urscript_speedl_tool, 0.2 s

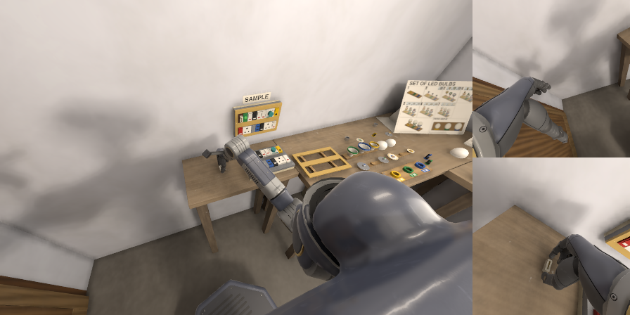R -72 562 505, -12 99 -5, -33 1 94, 21, tips 15 22 124, 15 72 125, 7 43 74, -10 40 66, -22 39 59. L -467 272 30, 0 100 0, 57 0 -82, 96, tips 15 12 123, 21 -106 124, 4 -106 125, -13 -107 122, -28 -104 102. Base. Head -35 45. Camera 586, 0 70 71, 100 0 0

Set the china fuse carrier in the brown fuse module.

speedl(in_tool([0.003, -0.001, -0.006, -0.05, -0.38, 0.00]), a=5) # right
rq_move(198) # right
set_thumb([0.000, 0.000, 0.000]) # right
set_index([0.000, 0.000, 0.000]) # right
set_middle([0.000, 0.000, 0.000]) # right
set_ring([0.000, 0.000, 0.000]) # right
set_little([0.000, 0.000, 0.000]) # right
speedl(in_tool([0.000, 0.000, 0.000, 0.00, 0.00, 0.00]), a=5) # left
rq_move(0) # left
set_thumb([0.000, 0.000, 0.000]) # left
set_index([0.000, 0.000, 0.000]) # left
set_middle([0.000, 0.000, 0.000]) # left
set_ring([0.000, 0.000, 0.000]) # left
set_little([0.000, 0.000, 0.000]) # left
set_base([0.000, 0.000, 0.00])
set_head([0.00, 0.00])
